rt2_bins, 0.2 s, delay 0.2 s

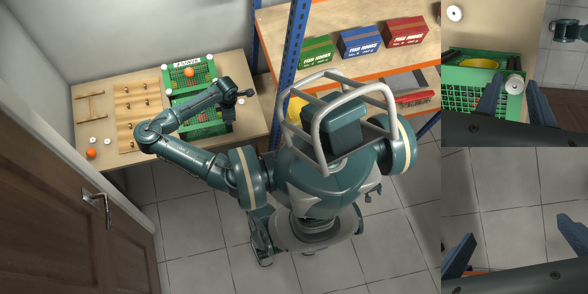R 56 -376 435, -29 -25 -92, -7 97 -24, 110. L 381 192 916, 0 0 -100, -99 15 0, 33. Base. Camera -277 307 2205, 39 -4 -92, -23 -97 -5

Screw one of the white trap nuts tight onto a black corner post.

0 128 128 128 128 128 128 0 128 128 128 128 128 130 178 128 128 128
